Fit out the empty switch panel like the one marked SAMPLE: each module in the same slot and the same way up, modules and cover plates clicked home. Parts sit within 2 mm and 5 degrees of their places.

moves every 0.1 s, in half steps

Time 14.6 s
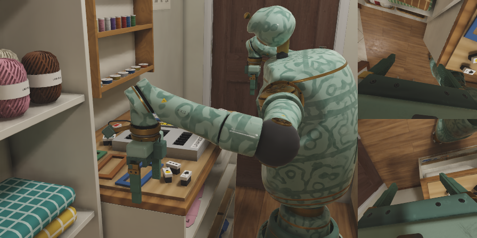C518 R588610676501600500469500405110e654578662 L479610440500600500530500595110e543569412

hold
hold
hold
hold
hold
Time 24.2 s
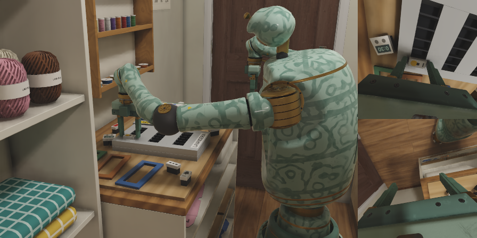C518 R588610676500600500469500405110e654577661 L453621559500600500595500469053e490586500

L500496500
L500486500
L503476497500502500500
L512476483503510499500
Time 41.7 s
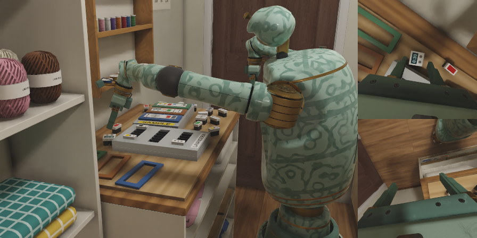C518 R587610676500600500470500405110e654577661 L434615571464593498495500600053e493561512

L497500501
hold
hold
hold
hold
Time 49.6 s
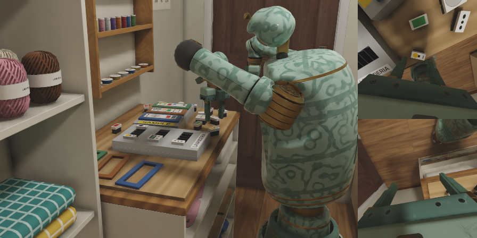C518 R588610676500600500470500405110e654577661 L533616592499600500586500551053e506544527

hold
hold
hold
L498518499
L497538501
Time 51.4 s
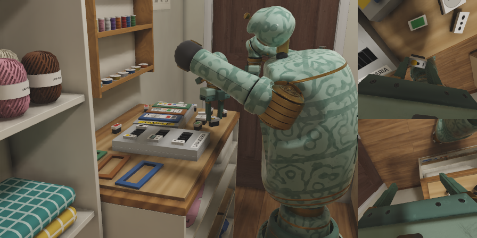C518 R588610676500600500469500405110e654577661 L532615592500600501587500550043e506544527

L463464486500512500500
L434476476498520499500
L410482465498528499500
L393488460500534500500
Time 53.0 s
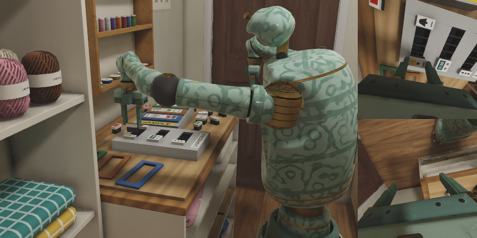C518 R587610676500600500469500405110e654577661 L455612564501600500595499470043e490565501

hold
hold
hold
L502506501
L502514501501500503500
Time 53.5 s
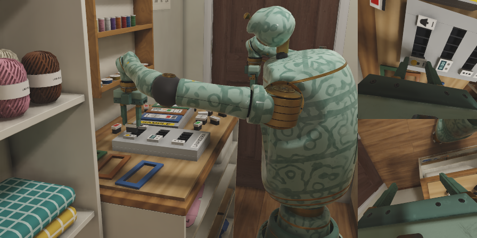C518 R587610676500600500469500405110e654577661 L455612564500600500595500470043e490565502

L502518501
L502516501
L501514498
L501516498
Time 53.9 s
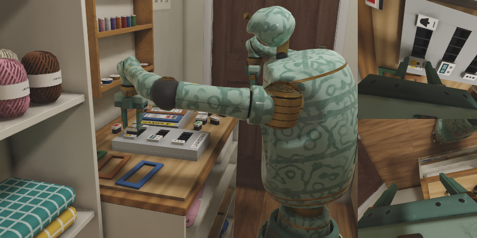C518 R587610676500600500469500405110e654577661 L455616564499600500595501470043e489567501

L501522498
L500526500
L500528500
L500530500
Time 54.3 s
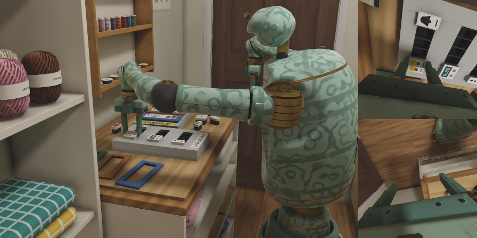C518 R588610676500600500470500405110e654577661 L455620564499600500595501470043e489570501

L502532501
L500532500
hold
hold
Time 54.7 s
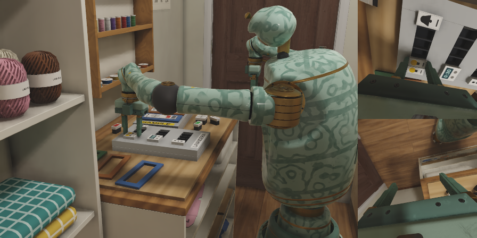C518 R588610676500600500470500405110e654577661 L455621564499600500595501470043e489571501

L500516500
L500506500
L500502500
hold
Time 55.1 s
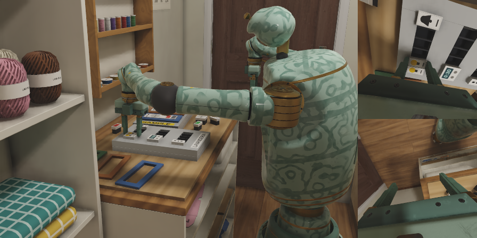C518 R588610676500600500470500405110e654578661 L455621564499600500595501470043e489571500

hold
R477496477500486500478 L500500500499500497510
R453494453500472500460e460504531 L500496500
R436492437500464500477e440508544 L500484500
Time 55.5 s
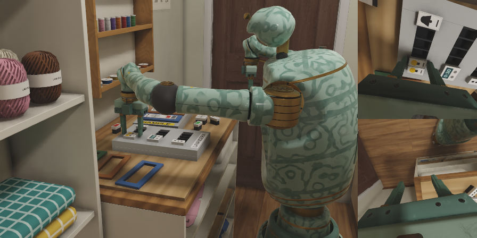C518 R581609670500600500482500402066e651578664 L455621564500600500595500470053e489570501

R430490430500460500478e426502549 L500472491
R429490428497458501500e418488547 L491462455
R429490428497458501500e414480543 L480460420
R434488432499460502500e414474537 L480466411
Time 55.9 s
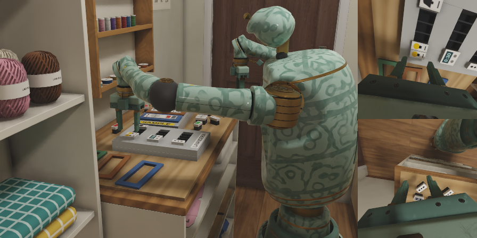C518 R566607655500600500512500401048e634576674 L452613553500600500595500470053e488567493

R445490441499466502500 L484480426
R467496466499480502500 L492490459
R488498488
hold
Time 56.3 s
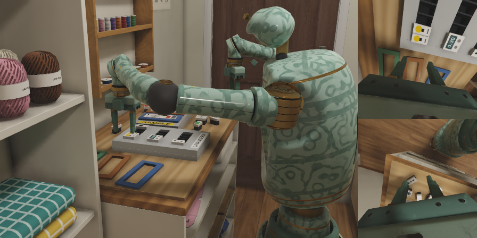C518 R560606649500600501524501403048e623572678 L451612546500600500595500470053e488566485

hold
L501500498
hold
R502500501498502499500
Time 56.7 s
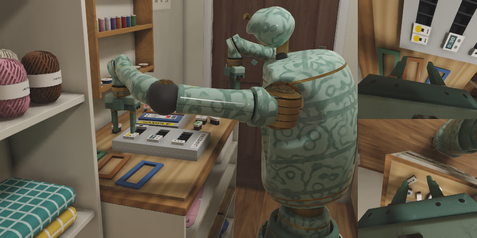C518 R560606649500600500524500403048e623572678 L451612546500600500595500470053e488566485

hold
R502502501498504499500
R502502501497506501500
R502504501497510501500
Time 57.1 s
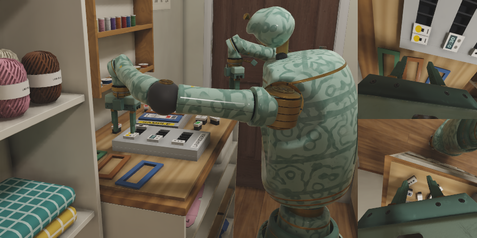C518 R560606650500600498521498402048e624572677 L451612546500600500595500470053e488566485

R501504503497510501500
R501504503496510500500
R501506503495512502500e510510498
R500508500493514501500
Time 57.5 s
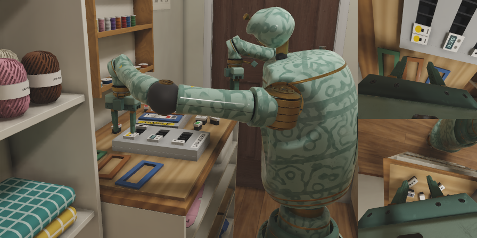C518 R560608650499600495512495401048e625573677 L451612546500600500595500470053e488566485

R498508499493514501500e505520498 Le502502501
R498508499492514503500e506522496
R494512498490516502500e503524497
R493514495488516502500e503526497
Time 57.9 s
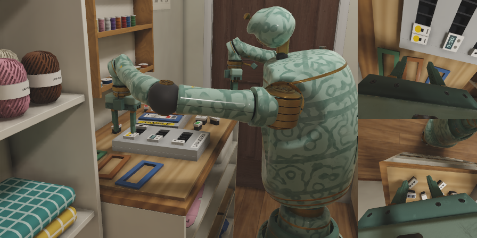C518 R559610650497599489501489401048e627577677 L451612546500600500595500470053e488566485

R490512493488516502500e499526497
R489512491488514503500e494528498 L501498498
R486514487486514503500e492528499
R481516483487514501500e487530501
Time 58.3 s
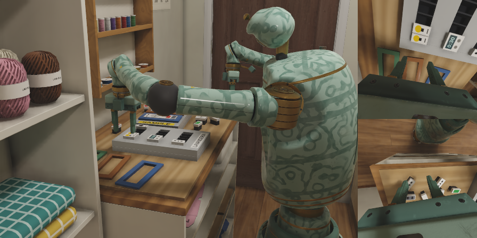C518 R556613648494598480491479403048e626583676 L451612546500600500595500470053e488566485

R478514482487512501500e482530501
R477512477486510503500e478530499
R474512475486508503500e474528500
R469510471487508501500e469528502
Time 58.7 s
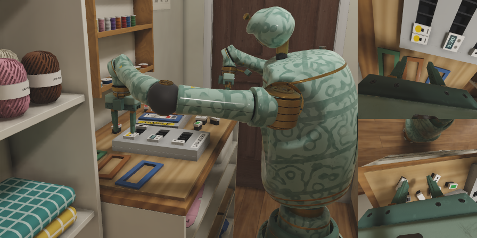C518 R551616643491595471484470406048e622589677 L451612546500600500595500470053e488566485

R466508468487506501500e464524502
R467508466489504500500e460522502
R466506463490502498500e457518503
R464502463492500499500e451510503
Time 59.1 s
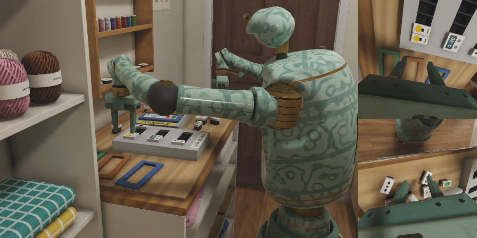C518 R543618636492593464482463409048e613593677 L451612546500600500595500470053e488566485

R464500463494500498500e450502504
R466500463e450494504
R468498464499498497500e451492503
R470496468502498496500e449486502
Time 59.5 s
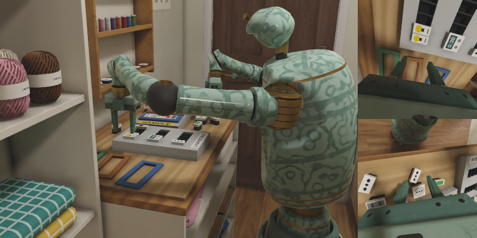C518 R536617629494592462482462409048e602593678 L451612546500600500595500470053e488566485

R473496471504498495500e451478503
R474498474508498497500e454472502
R476498479510500498500e459470500
R481496483511502496500e460464498
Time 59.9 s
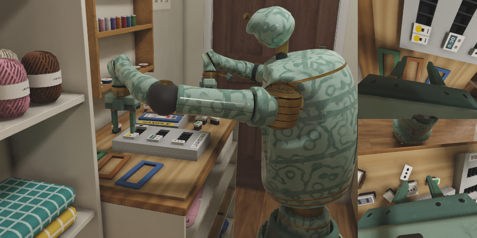C518 R531617624497594467481467407048e592587678 L451612546500600500595500470053e488566485

R483496488512502497500e463460499
R483496495514502497500e468456499
R485496500514504497500e473456497
R488494503514504497500e479456498
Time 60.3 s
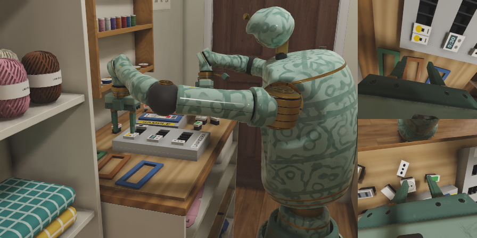C518 R527617623499597478478478405048e585578678 L451612546500600500595500470053e488566485

R491496507514504497500e482460496
R491496511516506498500e485460495
R490494513516506498500e485456494
R494494515513506499500e490460493
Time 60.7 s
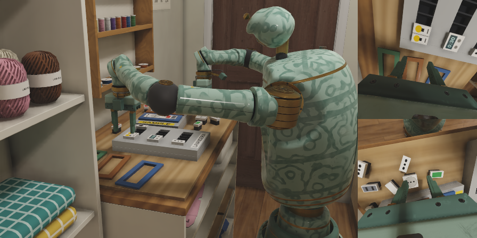C518 R525616625500599487474488404048e581569677 L451612546500600500595500470053e488566485

R495494515512508498500e495466496
R495494515511508500500e497472497
R496494514511506500500e494472493
R497494512509504500500e496474494
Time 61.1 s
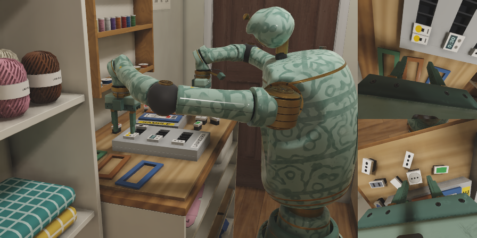C518 R523615628500600496469497405048e580563676 L451612546500600500595500470053e488566485

R498494510506504501500e496480494
R500498509506504501500e497488497
R499498506
hold
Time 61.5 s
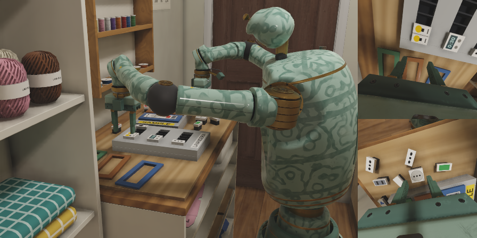C518 R523614630500600500467500406048e580560675 L451612546500600500595500470053e488566485

hold
hold
hold
R499518502500500500505
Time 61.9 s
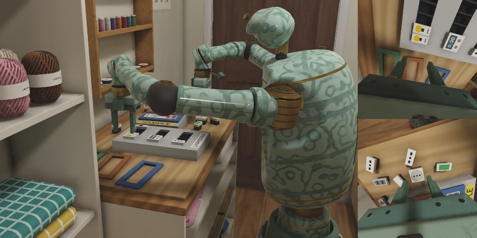C518 R523614630500600500467500406051e580560675 L451612546500600500595500470053e488566485

R498536506500502500500
R498544506
R499540502
R501534498
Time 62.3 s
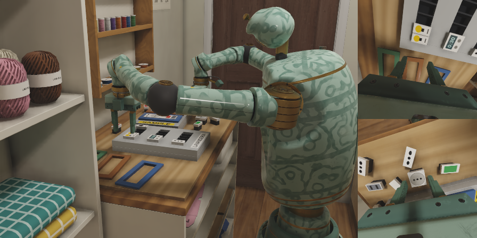C518 R522623631500600500466500406053e579564676 L451612546500600500595500470053e488566485

R501526498
R502518501
R502510501500500500460
R500502500500500500460
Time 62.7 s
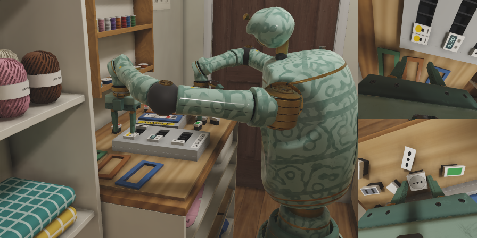C518 R522627631500600500466500406043e579566676 L451612546500600500595500470053e488566485

R501500498500500500460
R501498498500500500490
R502496501500500500490
R500480500502500501490
R500460500
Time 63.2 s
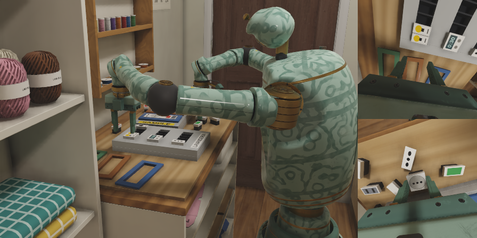C518 R522626631500600500466500406042e579566676 L451612546500600500595500470053e488566485

R501444498500500500500
R502438496500498500500
R496448483500490500500
R490464463500478500500
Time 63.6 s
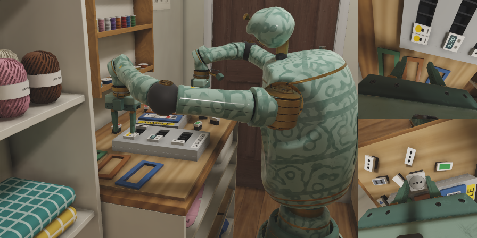C518 R522614630500600500469500405042e579560675 L451612546500600500595500470053e488566485

R483476434500462500500
R476482411500446500500
R470488393498436499500
R468490383497432501500
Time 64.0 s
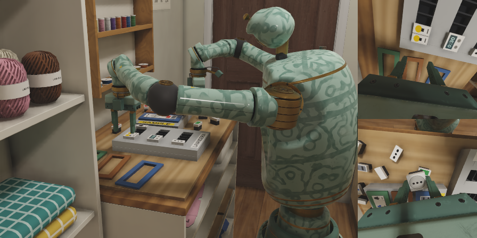C518 R517610612500600501504501400042e564556667 L451612546500600500595500470053e488566485

R468494379497430501500
R468496379499428502500
R468500379499428502500
R467502381497428501500
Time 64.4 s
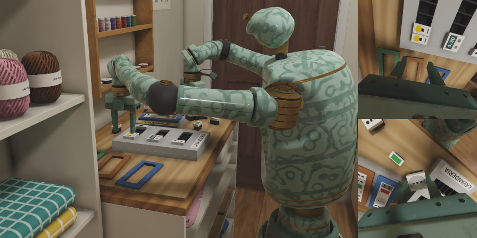C518 R510609587500600501553501416042e544556650 L451612546500600500595500470053e488566485

R467504381497430501500e427532401
R466506383497430501500
R470508393497436501500
R474508408498446504500
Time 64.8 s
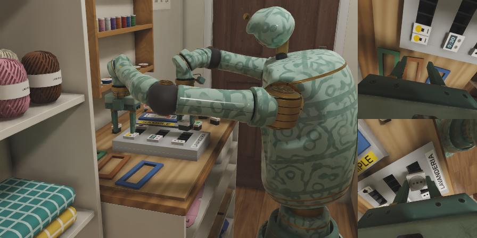C518 R503611563501600501588499452042e531562629 L451612546500600500595500470053e488566485

R482506436498464504500
R490504463499478502500
R496502485
hold
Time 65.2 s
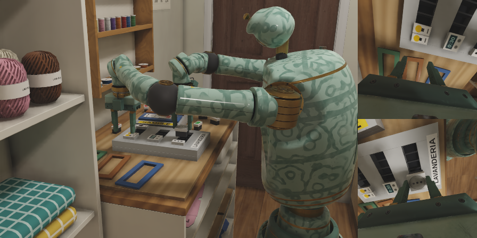C518 R500612553500600500595500469042e528565620 L451612546500600500595500470053e488566485

hold
R500498500500500500500
hold
R500500500
R497508501
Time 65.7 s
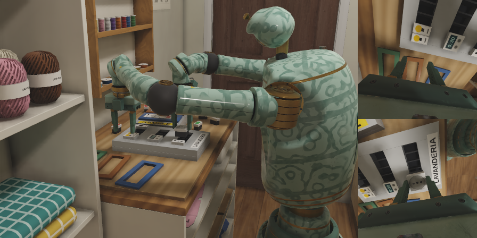C518 R500612553500600500595500469042e528565620 L451612546500600500595500470053e488566485

R496518500501502503500
R496520498
R500518500
R502516501
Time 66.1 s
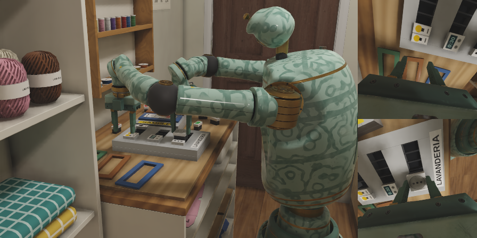C518 R499616554499600501595501468042e528568619 L451612546500600500595500470053e488566485

R502516501
R500520500
R500526500e498526499
R500530500e498530499
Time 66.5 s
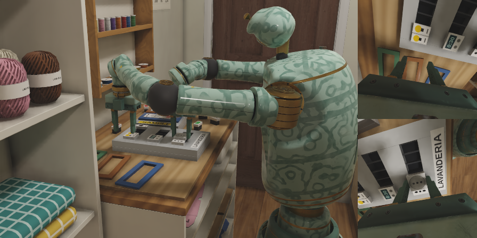C518 R499621554499600501595501468042e527571620 L451612546500600500595500470053e488566485

R500532500
R500530500
R500532500
R500528500
R500526500
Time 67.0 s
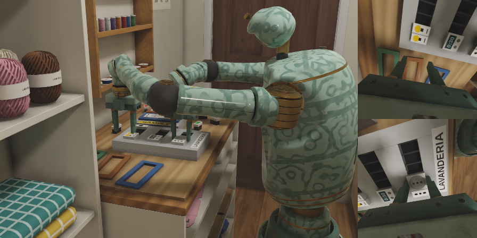C518 R499622554499600501595502468043e527573620 L451611546500600500595500470053e488566485

R500514500
R500504500
R500502500
hold
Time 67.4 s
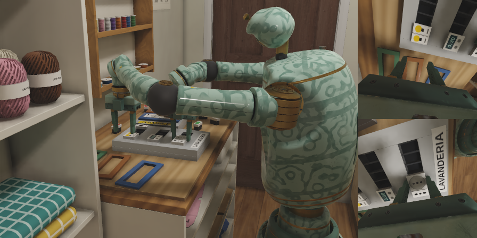C518 R499622554499600501595502468042e527573620 L451612546500600500595500470053e488566485

hold
hold
R500500500501500498510
R500496500
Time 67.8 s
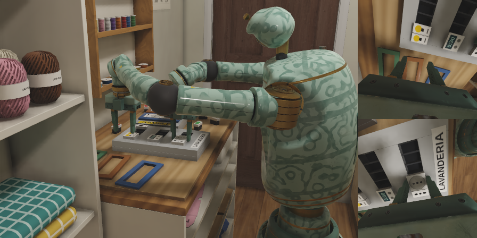C518 R499622554499600501595501468053e527573620 L451612546500600500595500470053e488566485

R501484498
R504474502
R510472517500504500500
R519478537500508500500
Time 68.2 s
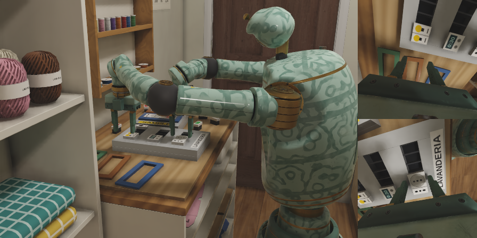C518 R500618555499600501595501468052e528570621 L451612546500600500595500470053e488566485

R531482564500514500500
R545486587500518500500e535486589
R553488604500522500500e549488604
R558490612501524498500e560488607
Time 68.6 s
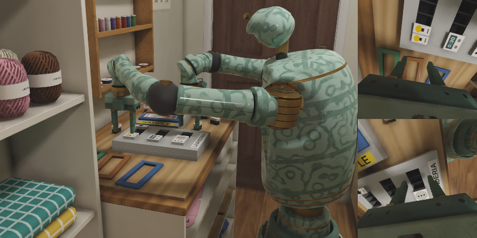C518 R506615569499600501591501458052e535566638 L451612546500600500595500470053e488566485

R559492615501524498500e573490608
R559496615501524498500e582496601
R559498615501526498500
R558500617501526498500
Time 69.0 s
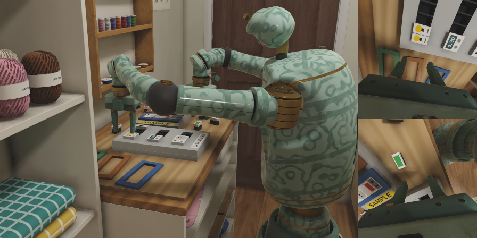C518 R520614595499600500580501441052e552565660 L451612546500600500595500470053e488566485

R558504617501524498500
R557506614501524498500
R554508602501522498500
R545508587501518498500
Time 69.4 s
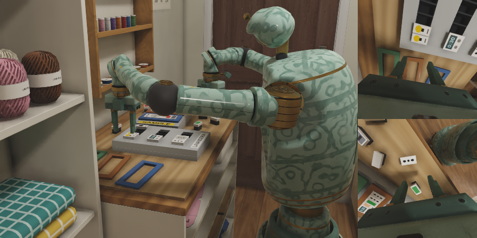C518 R532615619499600499569500428052e577567675 L451612546500600500595500470053e488566485

R532506562501514498500
R519502537
R508500517503504499500
R504500506
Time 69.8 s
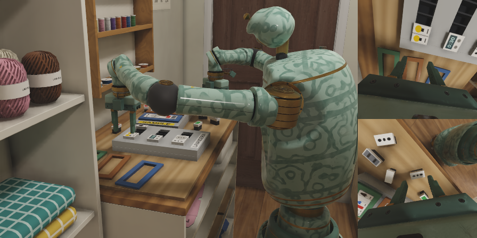C518 R536616628500600500564500423052e588569678 L451612546500600500595500470053e488566485

R502500501
hold
R501502498
R501520498
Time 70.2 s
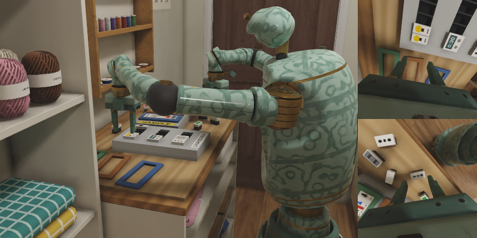C518 R536617628500600500564500423052e588569678 L451612546500600500595500470053e488566485

R502538496500498500500
R502542496
R501538498
R500526500
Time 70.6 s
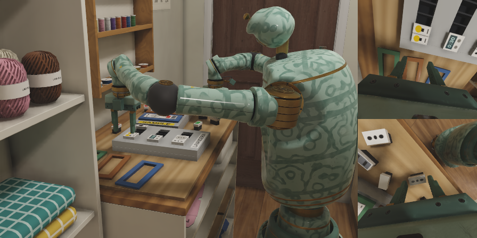C518 R536625627500600500565500424052e588573678 L451612546500600500595500470053e488566485

R502516501500500500460
R503506499500500500460
R501502498500500500460
hold
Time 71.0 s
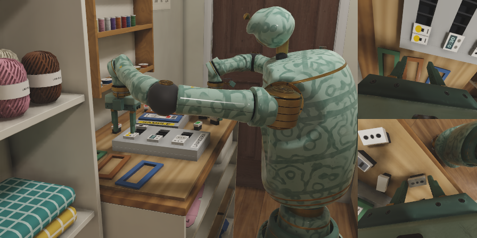C518 R536627627500600500565500424045e588574678 L451612546500600500595500470053e488566485

hold
R502498501500500500490
R502496501500500500490
R502480501499500502490
